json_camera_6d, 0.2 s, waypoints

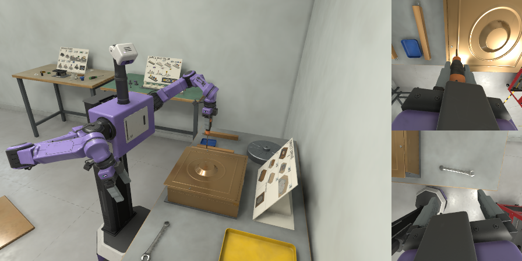R -281 226 969, 34 83 43, -3 47 -88, 94. L 72 -27 1455, -4 88 47, -43 41 -81, 30. Base. Camera 941, 3 -88 -47
{"right": {"position": [-0.281, 0.226, 0.969], "rotation": [0.939, -0.291, -0.182, -0.025, 0.471, -0.882], "gripper": 0.094}, "left": {"position": [0.072, -0.027, 1.455], "rotation": [0.904, 0.233, -0.359, -0.426, 0.410, -0.806], "gripper": 0.030}, "base": [0.000, 0.000, 0.000]}

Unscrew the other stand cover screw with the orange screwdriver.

{"right": {"position": [-0.281, 0.226, 0.969], "rotation": [0.939, -0.291, -0.183, -0.025, 0.472, -0.881], "gripper": 0.094}, "left": {"position": [0.060, -0.011, 1.417], "rotation": [0.525, 0.423, -0.738, -0.850, 0.219, -0.479], "gripper": 0.000}, "base": [0.000, 0.000, 0.000]}
